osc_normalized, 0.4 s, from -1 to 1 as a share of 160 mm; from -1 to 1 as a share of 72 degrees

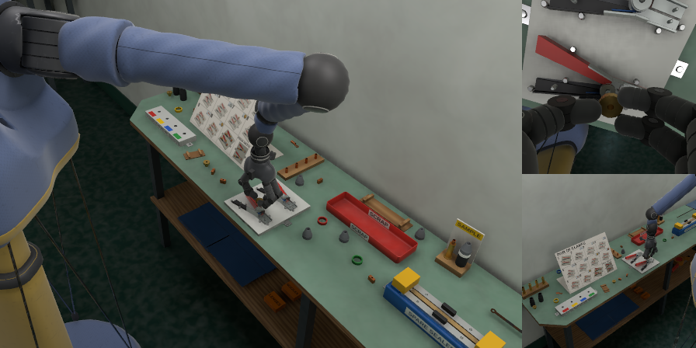R 391 -627 74, 0 0 -100, -42 -91 0, 13, tips 0 -19 159, 15 17 160, -15 17 160. Base. Camera -801 -862 1163, 77 15 -63, 21 -98 2

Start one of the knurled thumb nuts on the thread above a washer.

[0.013, 0.014, -0.048, 0.000, 0.000, 0.000, 1.00, 0.000, 0.000, 0.000, 0.000, 0.000, 0.000, 0.000, 0.000, 0.000, 0.000, 0.000, 0.000]
